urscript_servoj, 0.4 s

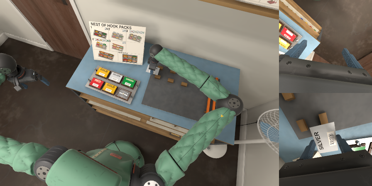R joints 106 42 -102 102 100 -86 -22, 785 -171 102, 1 -1 -100, -99 16 -1, 65. L joints 127 87 -90 130 116 -115 69, 445 470 291, 0 0 -100, -34 94 0, 110. Torso joints 465. Base. Camera 214 -148 1000, 37 5 -93, 17 -99 2
servoj([1.8476, 0.7305, -1.7884, 1.7777, 1.7490, -1.4972, -0.3924]) # right
rq_move(104) # right
servoj([2.2096, 1.5237, -1.5754, 2.2731, 2.0279, -2.0139, 1.1979]) # left
rq_move(0) # left
set_torso([0.465])
set_base([0.000, 0.000, 0.0000])

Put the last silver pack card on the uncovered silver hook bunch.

servoj([1.8639, 0.6869, -1.7768, 1.9319, 1.7686, -1.4705, -0.1858]) # right
rq_move(111) # right
